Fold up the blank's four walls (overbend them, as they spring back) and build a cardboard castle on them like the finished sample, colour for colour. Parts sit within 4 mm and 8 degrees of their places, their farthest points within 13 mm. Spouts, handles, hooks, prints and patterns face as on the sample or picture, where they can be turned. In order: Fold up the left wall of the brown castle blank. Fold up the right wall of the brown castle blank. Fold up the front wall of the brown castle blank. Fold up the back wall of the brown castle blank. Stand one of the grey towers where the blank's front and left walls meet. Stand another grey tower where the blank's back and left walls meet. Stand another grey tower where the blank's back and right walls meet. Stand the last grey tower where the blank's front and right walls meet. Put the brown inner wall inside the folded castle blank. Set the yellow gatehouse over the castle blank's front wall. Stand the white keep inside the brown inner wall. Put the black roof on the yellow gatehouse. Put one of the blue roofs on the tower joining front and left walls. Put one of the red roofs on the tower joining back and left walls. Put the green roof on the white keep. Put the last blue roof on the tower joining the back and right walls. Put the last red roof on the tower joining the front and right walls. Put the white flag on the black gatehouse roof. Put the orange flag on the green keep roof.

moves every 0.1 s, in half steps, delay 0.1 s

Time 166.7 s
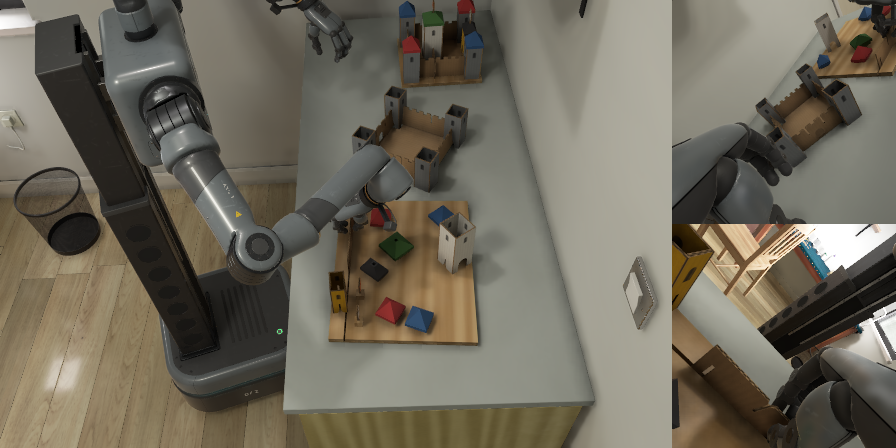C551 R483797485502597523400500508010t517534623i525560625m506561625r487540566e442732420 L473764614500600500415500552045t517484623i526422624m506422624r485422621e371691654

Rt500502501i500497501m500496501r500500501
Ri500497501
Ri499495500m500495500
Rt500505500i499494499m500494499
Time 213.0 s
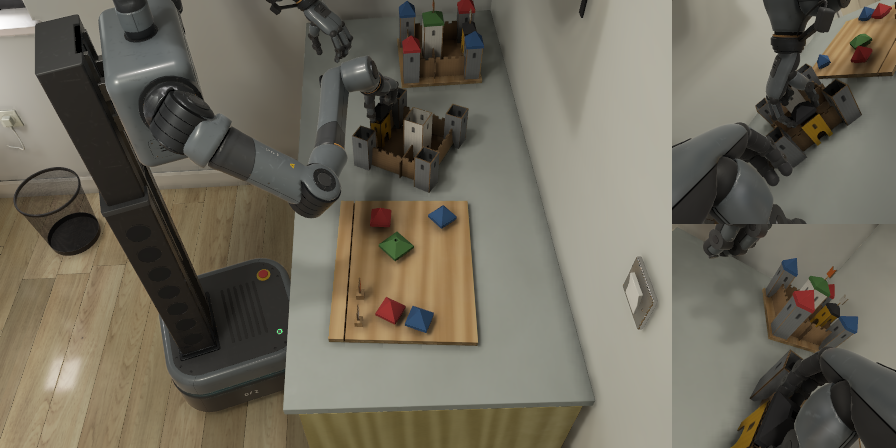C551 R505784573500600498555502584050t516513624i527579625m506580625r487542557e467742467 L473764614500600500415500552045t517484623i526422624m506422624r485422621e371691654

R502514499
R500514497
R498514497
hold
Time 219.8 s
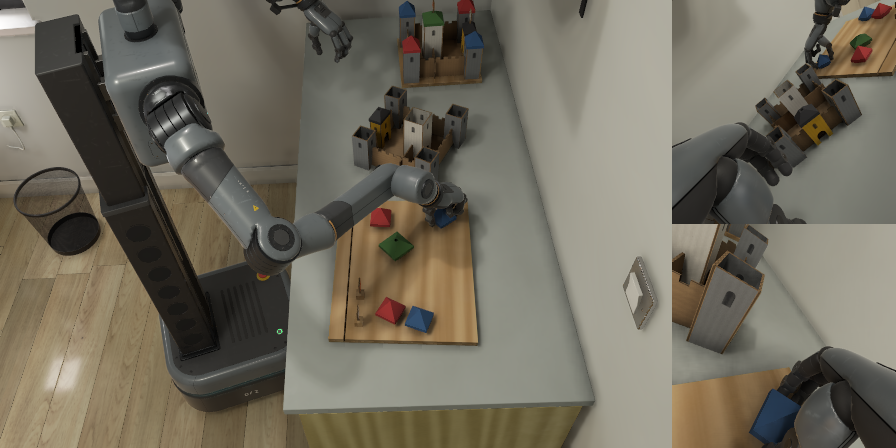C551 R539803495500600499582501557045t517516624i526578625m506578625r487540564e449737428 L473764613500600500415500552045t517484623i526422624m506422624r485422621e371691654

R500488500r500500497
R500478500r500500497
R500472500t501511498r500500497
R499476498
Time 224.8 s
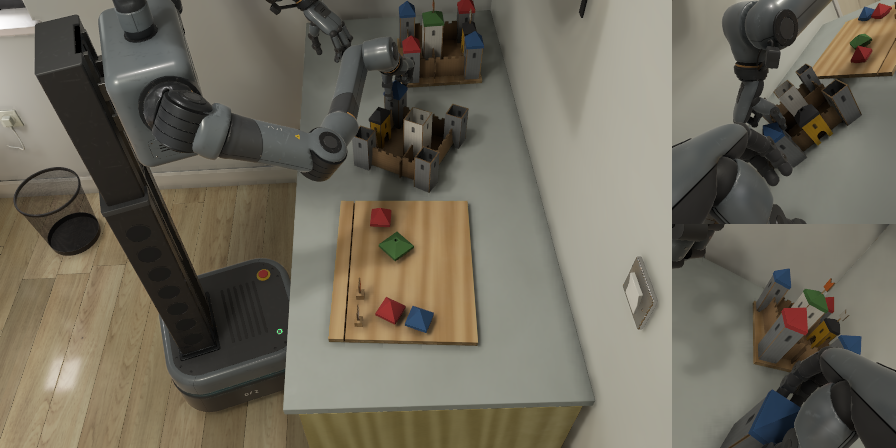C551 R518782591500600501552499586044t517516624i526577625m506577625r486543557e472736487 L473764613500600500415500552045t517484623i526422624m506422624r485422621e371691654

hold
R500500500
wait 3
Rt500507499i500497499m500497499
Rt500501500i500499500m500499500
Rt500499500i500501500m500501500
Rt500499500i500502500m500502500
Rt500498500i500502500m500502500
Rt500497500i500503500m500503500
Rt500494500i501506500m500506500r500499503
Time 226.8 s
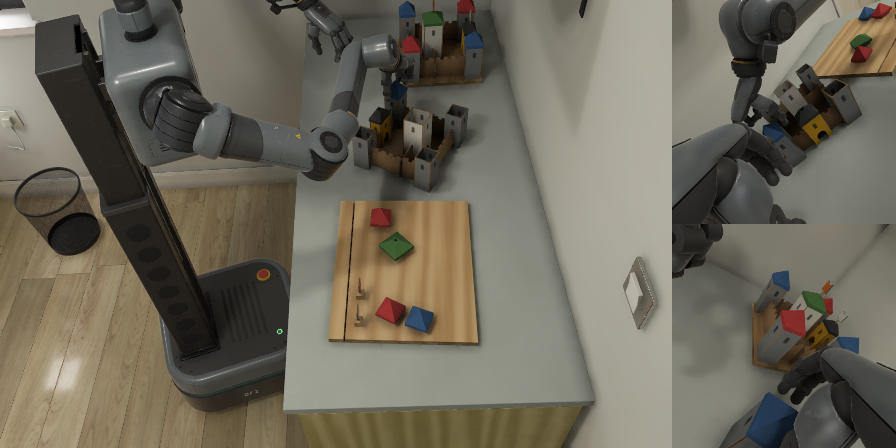C551 R517779591500600501551500586062t517507624i527586625m506586625r487541566e472736486 L473764614500600500415500552045t517484623i526422624m506422624r485422621e371691654

R495440465500496500500
R491446445498494501500i500502500m500502500
R489466422498490501500
R485486405500488500500
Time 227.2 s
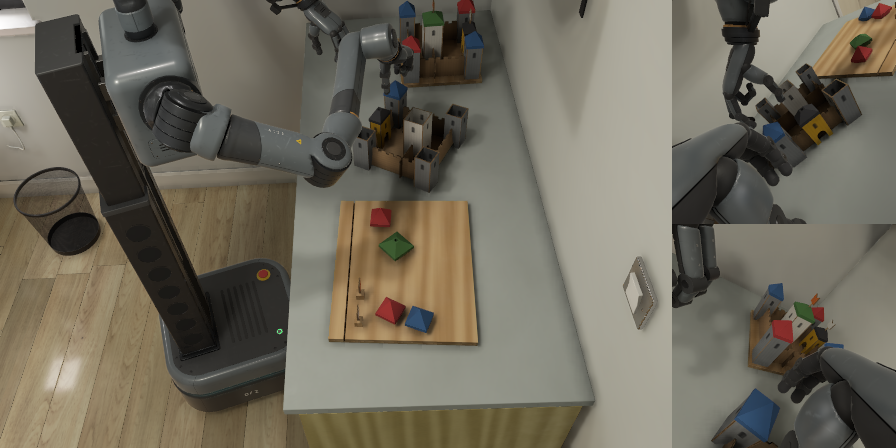C551 R516767582500600501548500588066t517506624i527588625m506588625r487541567e474733479 L473764614500600500415500552045t517484623i526422624m506422624r485422621e371691654

R484506397500488500500
R484516397498488501500
R484520397498486501500e473496402
R485520398498486501500e470488404
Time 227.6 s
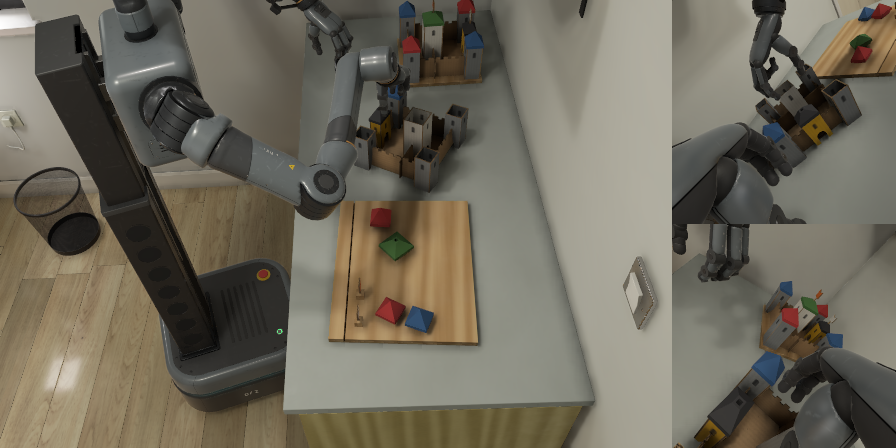C551 R512769561500600501540499592066t517506624i527588625m506588625r487541567e471734459 L473764613500600500415500552045t517484623i526422624m506422624r485422621e371691654

R485522398498488501500e465484408
R484522397498488501500
R484520397498486501500
R485520398498486501500
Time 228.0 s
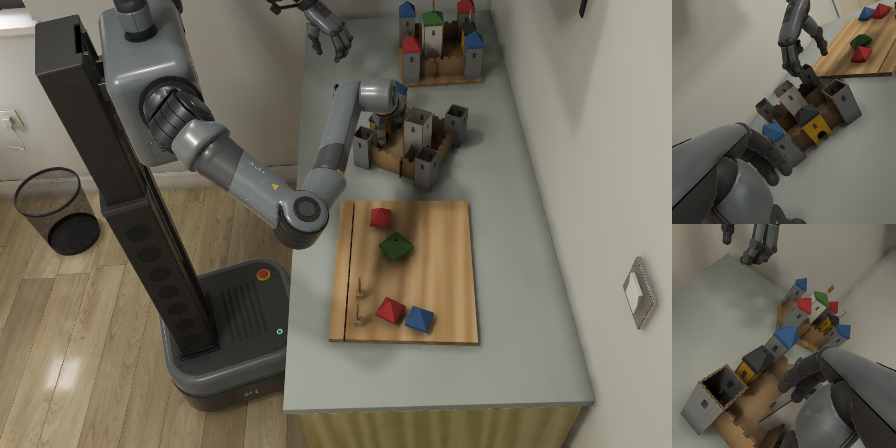C551 R508773539500600500531500595066t517506624i527588625m506588625r487541567e463731439 L473764613500600500415500552045t517484623i526422624m506422624r485422621e371691654

R485520398498488501500
R483520399498488501500
R483520399500488500500
R485524401500488500500
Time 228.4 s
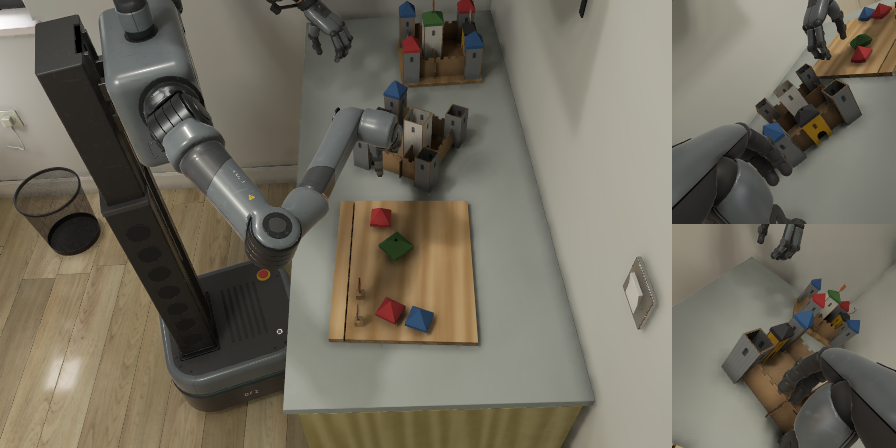C551 R505777517500600500522500598066t517506624i527588625m506588625r487541567e452723422 L473764614500600500415500552045t517484623i526422624m506422624r485422621e371691654

R486530407498488501500
R489538422498490501500
R493546449
R496548473498498501500
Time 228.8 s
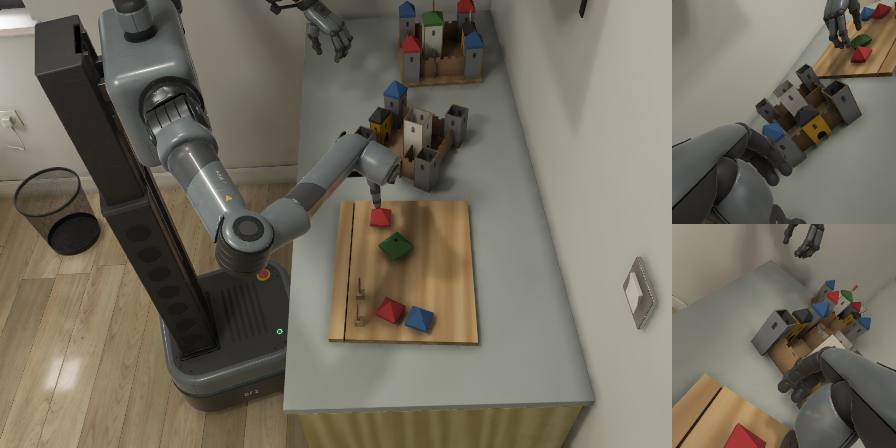C551 R502784499500600500514500599066t517505624i527588625m506588625r487541567e442714413 L473764613500600500415500552045t517484623i526422624m506422624r485422621e371691654

R498538490
R500524497
hold
hold
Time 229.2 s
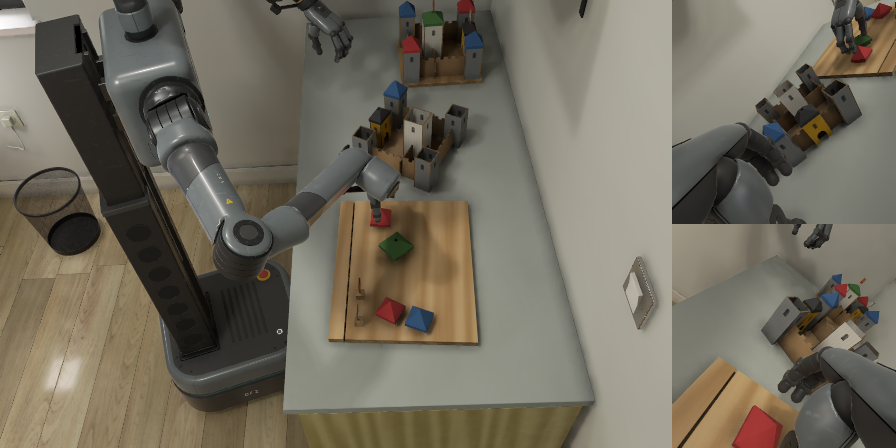C551 R501791497500600499514501599066t517505624i527588625m506588625r487541567e441717413 L473764614500600500415500552045t517484623i526422624m506422624r485422621e371691654

hold
R500508500500498500500
R500516500t500502500i500498500m500498500
R503528500t500504500
R503536500t500502500m500498500
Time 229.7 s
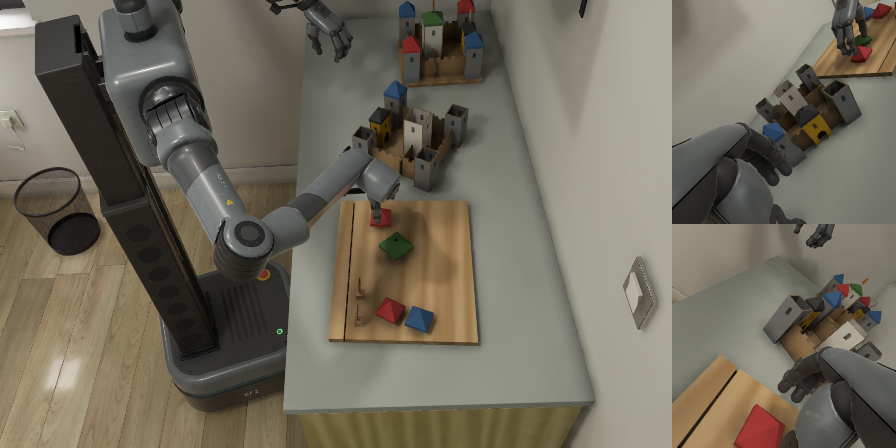C551 R501793497500600499513501599065t517506624i527587625m506588625r487541567e441719413 L473764614500600500415500552045t517484623i526422624m506422624r485422621e371691654

R501540502t500503500i500498500m500498500
R500536500i500497500m500497500
R500528500i500499500m500499500
R497520500t500506500i500497500m500497500r500500498
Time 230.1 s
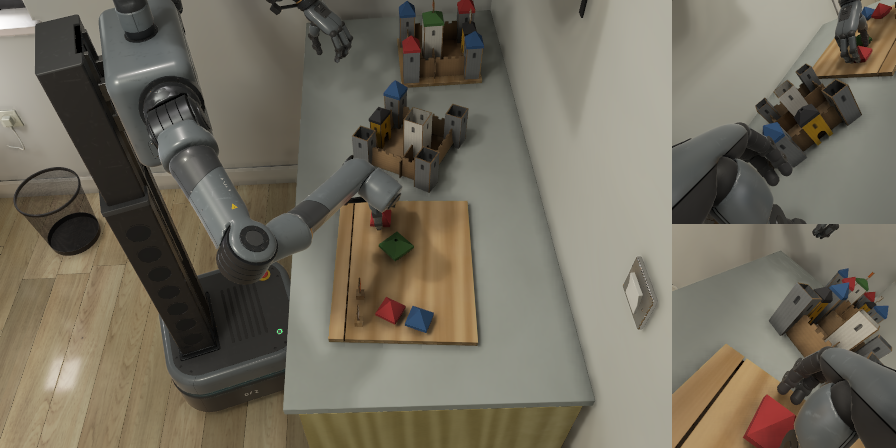C551 R502801497500600499513501599059t517509624i527585625m506585625r487541567e441724415 L473764613500600500415500552045t517484623i526422624m506422624r485422621e371691654

R497512500t500501500i500499500m500499500r500499500
Rt500504500i500497500m500497500r500500499
Rt500499500i500499500m500499500r500500501
hold
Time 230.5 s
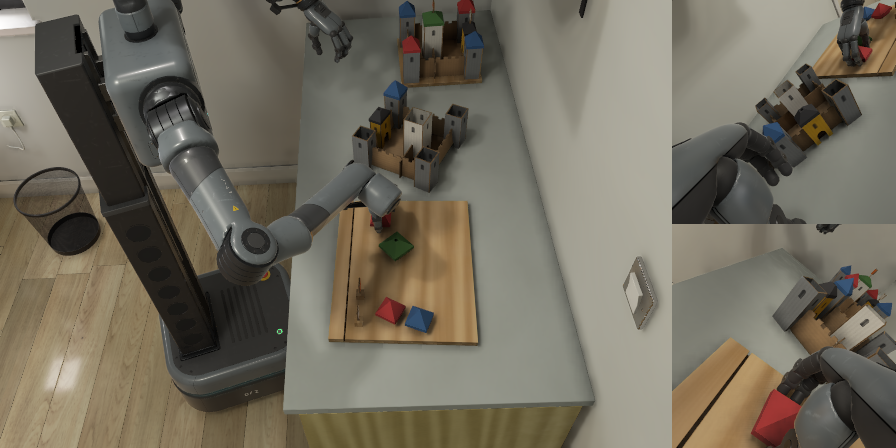C551 R501803497500600499513501599054t517512624i527582625m506582625r487540566e441725415 L473764614500600500415500552045t517484623i526422624m506422624r485422621e371691654

Rt500502500i500497500m500497500
Rt500504500i500495500m500495500
Rm500495500
Rt500504500i500495500m500495500
Rt500499500i500499500m500499500
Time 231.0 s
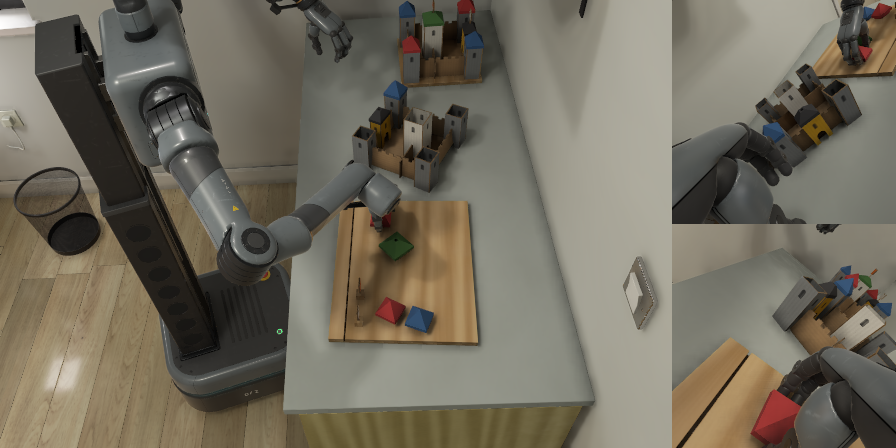C551 R501803497500600499513501599047t517515624i526578625m506578625r487540566e441725415 L473764613500600500415500552045t517484623i526422624m506422624r485422621e371691654

Rt500504499i500499500m500499499
Rt500509499i500498500m500497499r500500497
Rt500512499i500496500m500496499
R500498500t501510499m500495499r500500497
R500494500t501510499i499493499m500493499r500500497
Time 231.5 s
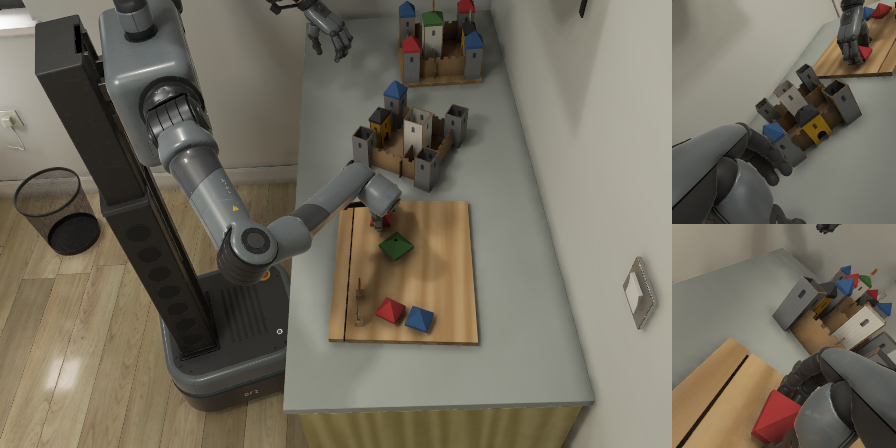C551 R501803497500600499513501599045t517516624i526578625m506578624r487540564e441725415 L473764613500600500415500552045t517484623i526422624m506422624r485422621e371691654

R500488500r500500497
R500480500r500500497
R500474500m500494499r500500497
R500476500
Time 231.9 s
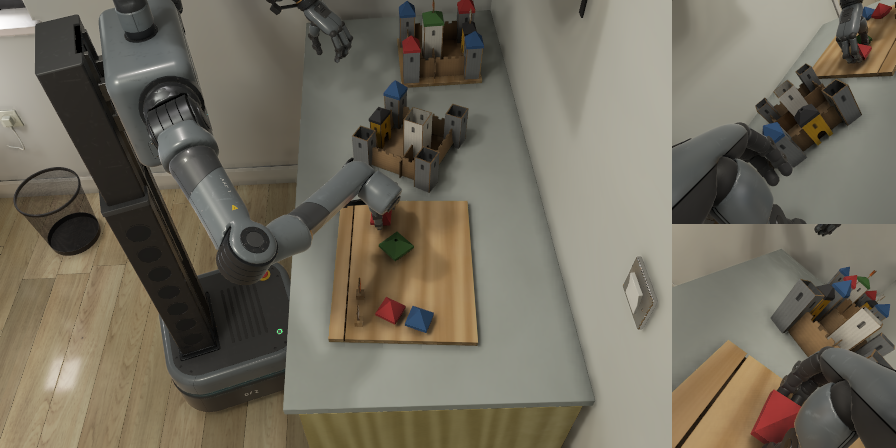C551 R501800497500600499513501599044t517516624i526577625m506577625r487541560e441722414 L473764613500600500415500552045t517484623i526422624m506422624r485422621e371691654

R500482500r500501498
hold
hold
Rr500501499
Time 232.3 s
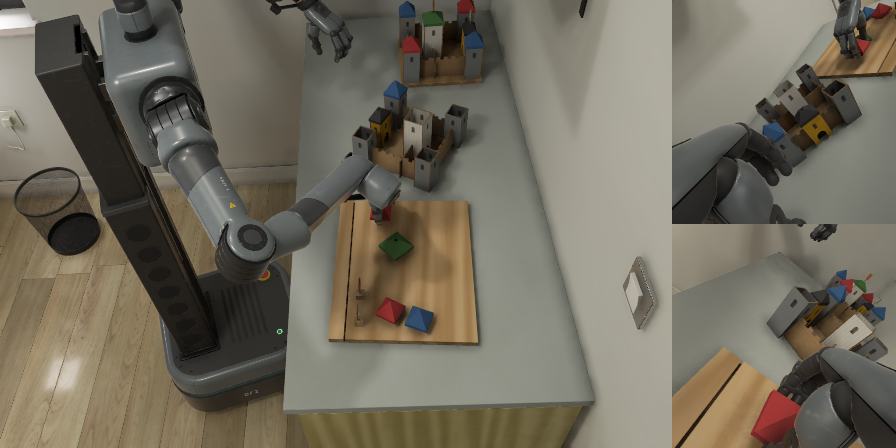C551 R501797497500600499513501599044t517516624i526577625m506577625r487542558e441721414 L473764613500600500415500552045t517484623i526422624m506422624r485422621e371691654

hold
R500498500
R500490500
R501478502
R505460507
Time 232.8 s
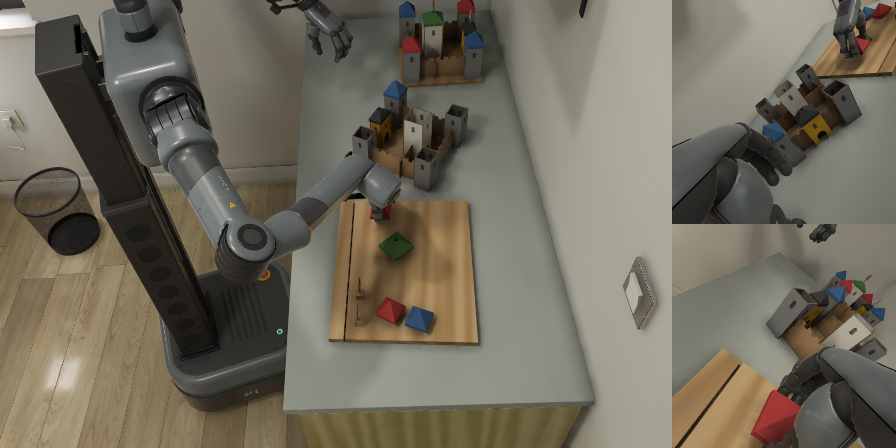C551 R501796497500600499513501599044t517516624i526577625m506577625r487542557e441721414 L473764613500600500415500552045t517484623i526422624m506422624r485422621e371691654

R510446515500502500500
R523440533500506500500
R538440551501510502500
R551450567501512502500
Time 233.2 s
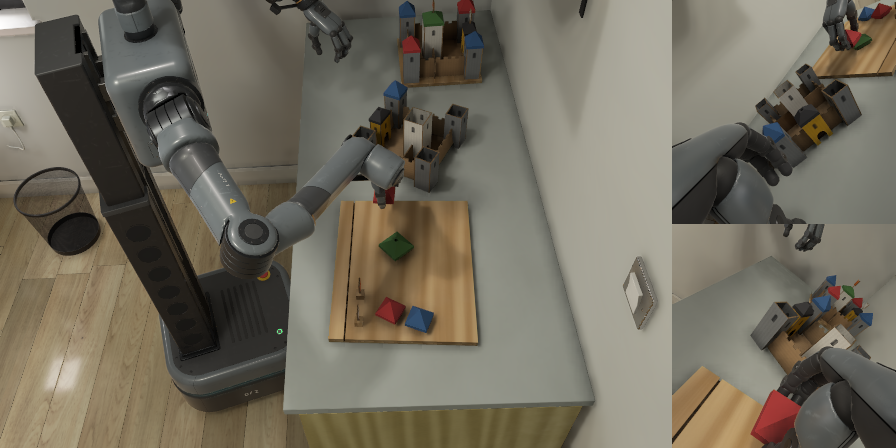C551 R505784502500600499516501599044t517516624i526577625m506577625r487542557e443718414 L473764613500600500415500552045t517484623i526422624m506422624r485422621e371691654

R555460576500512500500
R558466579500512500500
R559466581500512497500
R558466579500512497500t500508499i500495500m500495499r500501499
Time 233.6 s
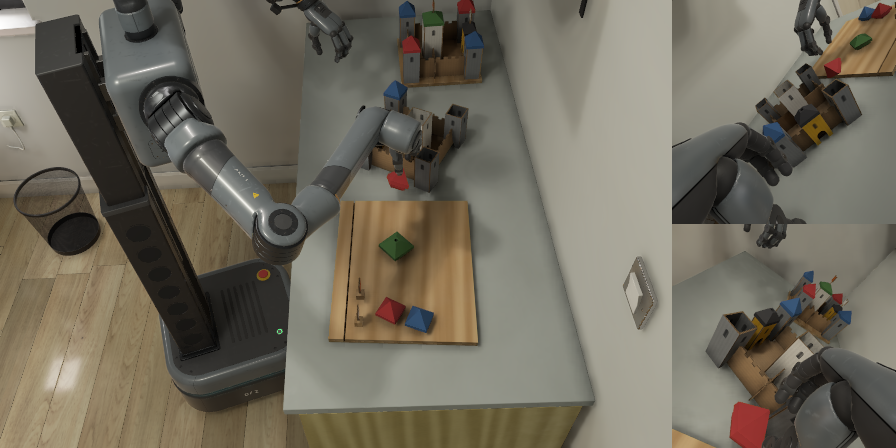C551 R518776518499600500525501597031t518524623i526572624m506572624r487542557e455724425 L473764613500600500415500552045t517484623i526422624m506422624r485422621e371691654

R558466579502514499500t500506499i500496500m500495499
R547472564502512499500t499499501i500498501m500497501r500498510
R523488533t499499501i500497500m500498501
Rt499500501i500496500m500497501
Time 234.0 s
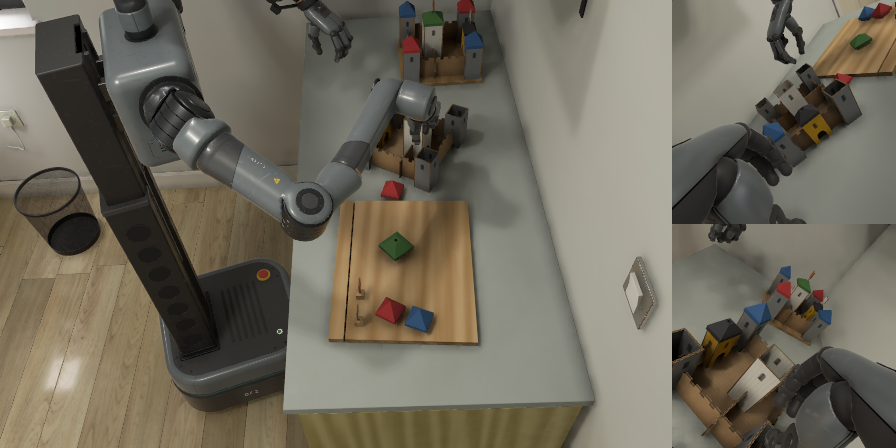C551 R529770533500600500533500595024t517527623i525568625m506567624r487540564e467727441 L473764614500600500415500552045t517484623i526422624m506422624r485422621e371691654

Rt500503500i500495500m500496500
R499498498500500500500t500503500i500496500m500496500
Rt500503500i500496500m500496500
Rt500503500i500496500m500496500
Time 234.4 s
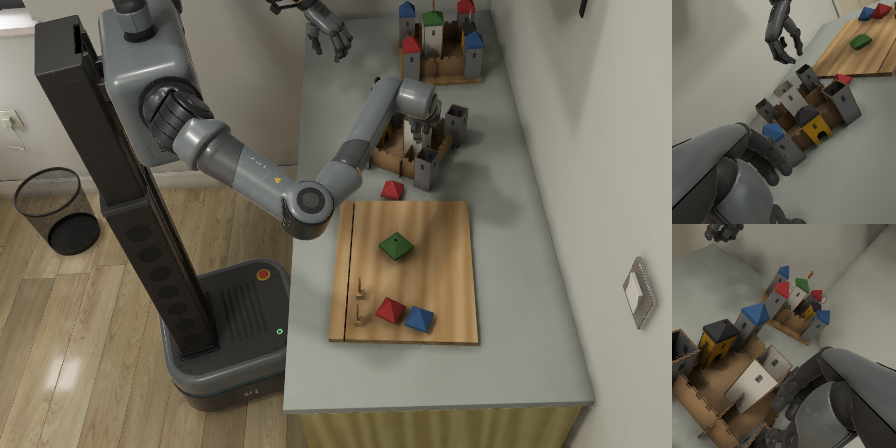C551 R529769533500600500533500594016t517530623i525563624m506563624r487541567e467727441 L473764613500600500415500552045t517484623i526422624m506422624r485422621e371691654

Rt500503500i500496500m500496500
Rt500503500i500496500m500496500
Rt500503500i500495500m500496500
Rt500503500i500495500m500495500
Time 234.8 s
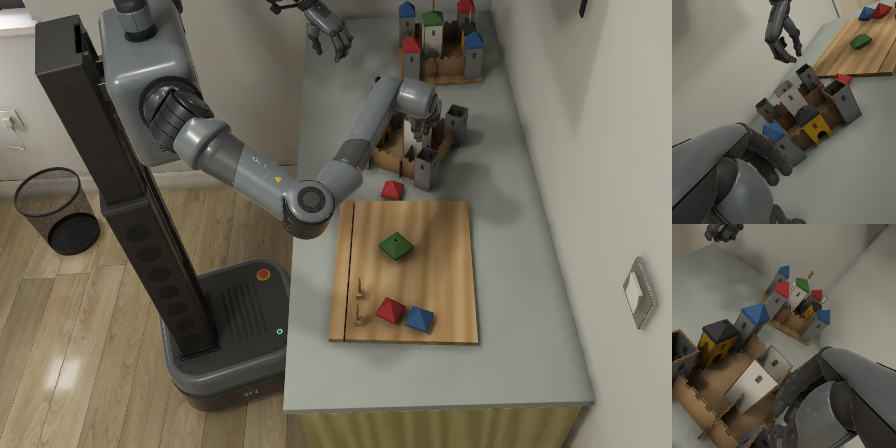C551 R529770533500600500533500594008t517534623i524558625m506558624r487541567e467727441 L473764613500600500415500552045t517484623i526422624m506422624r485422621e371691654

Rt500503500i500495500m500495500
Rt500503500i500496500m500495500
Rt500498500i501505500m500506500
R498502497500508500500t500491500i501515501m500513500
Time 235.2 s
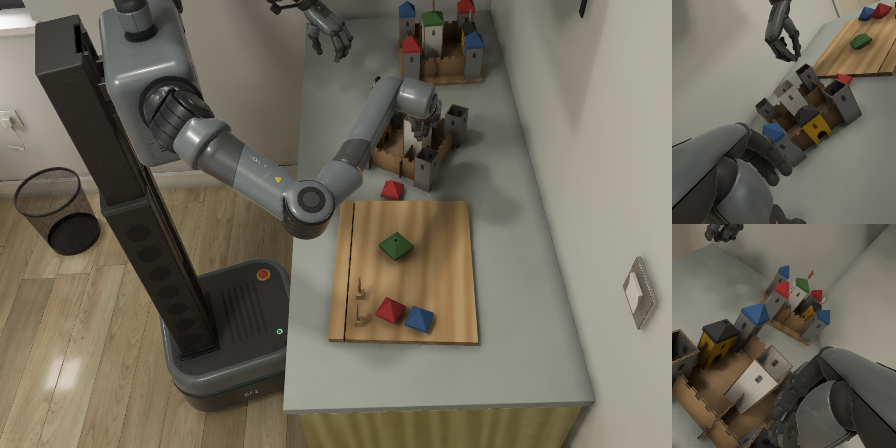C551 R529770533500600500533500595000t517537623i524553625m506553625r487541567e467727441 L473764614500600500415500552045t517484623i526422624m506422624r485422621e371691654

R494502495500516500500t500486500i502517500m500518500
R488502494500526500500t500483500i502516499m500518500
R485502493500532500500t500482500i502517499m500517500
R484502491500536500500t500482500i502518500m500517500
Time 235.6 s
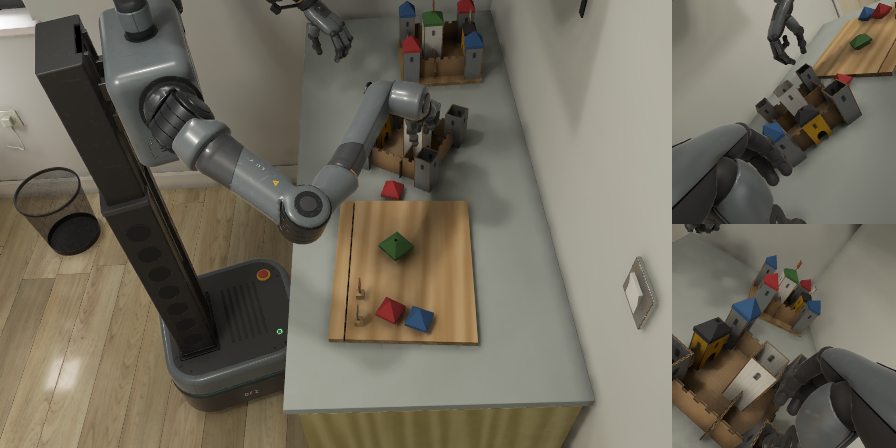C551 R527770532500600500546500589035t517521623i526572624m506574624r487541567e465728439 L473764614500600500415500552045t517484623i526422624m506422624r485422621e371691654

R484502491500538500500t500487500i501514500m500512500
R484504491500538500500
R484504491500536500500i500502500
R484502491500536500500
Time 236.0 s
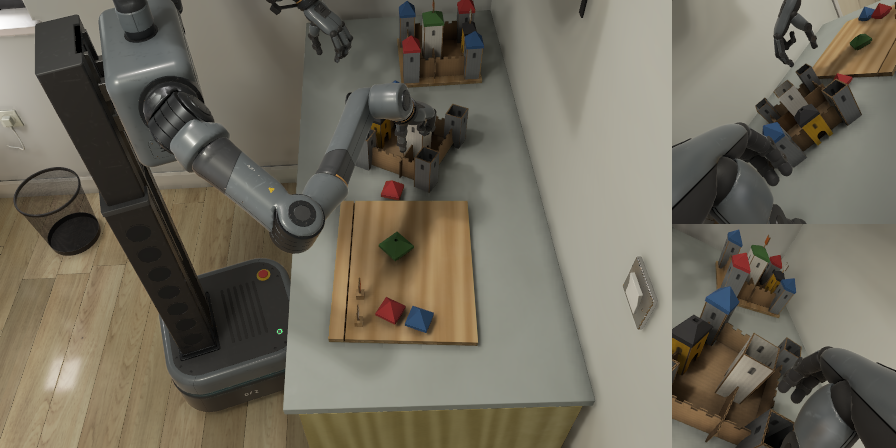C551 R524771530500600500569500573066t517506623i527588624m506588624r487541567e461731436 L473764614500600500415500552045t517484623i526422624m506422624r485422621e371691654

R484502491500538500500
R484502491500538500500
R484504491500536500500
R484502491500536500500
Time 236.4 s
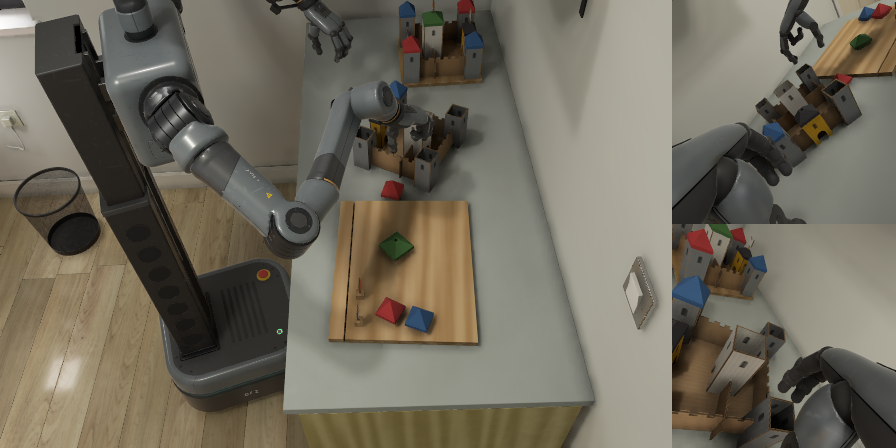C551 R520771528500600500586500551066t517505623i527588625m506588624r487541567e458735435 L473764613500600500415500552045t517484623i526422624m506422624r485422621e371691654

R486504490500538500500
R487504492500538500500
R484504491498536501500e500512514
R484504491498536501500e503512515
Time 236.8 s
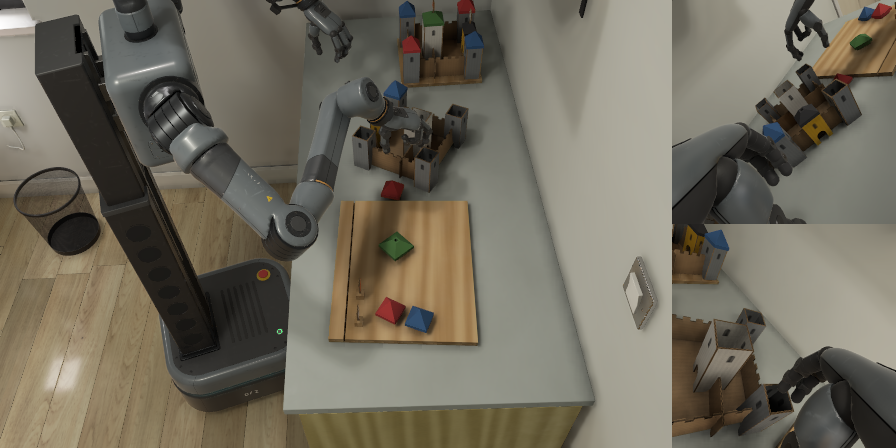C551 R517772526500600500597500525066t517505623i527588625m506588624r487541567e457739438 L473764613500600500415500552045t517484623i526422624m506422624r485422621e371691654

R486502490500536500500
R484506491500536500500
R484508491498538501500
R484516491498538501500
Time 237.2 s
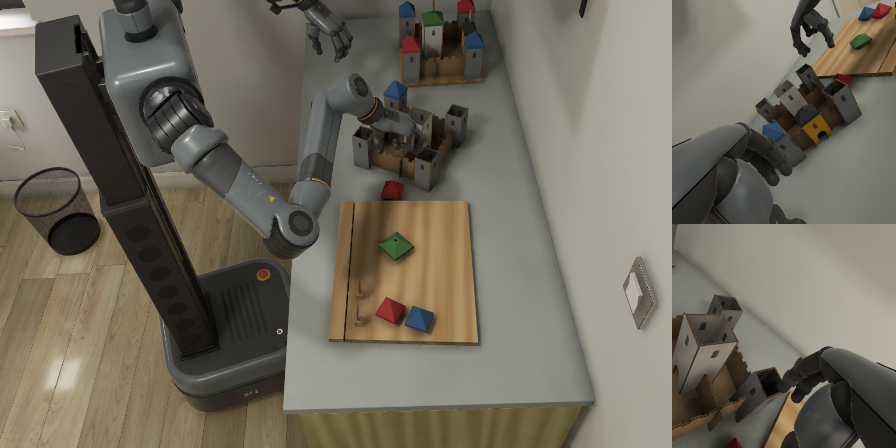C551 R514773524500600500600500498066t517505623i527588625m506588624r487541567e457742441 L473764613500600500415500552045t517484623i526422624m506422624r485422621e371691654

R487526492500536500500
R487548492500534500500
R488564494498530501500
R492570496498518501500e485518510
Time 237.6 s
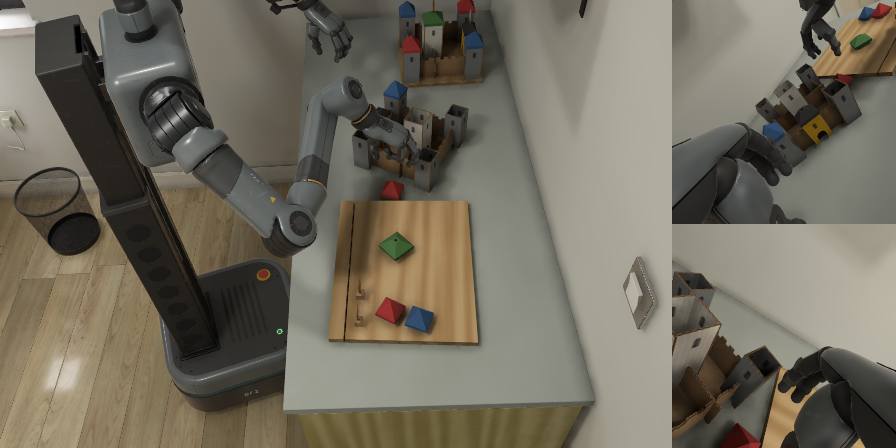C551 R511781523500600500596500472066t517505623i527588625m506588624r487541567e455748446 L473764614500600500415500552045t517484623i526422624m506422624r485422621e371691654

R496570498500508500500e487512502
R499554498e490508500
R500534500
R500514500
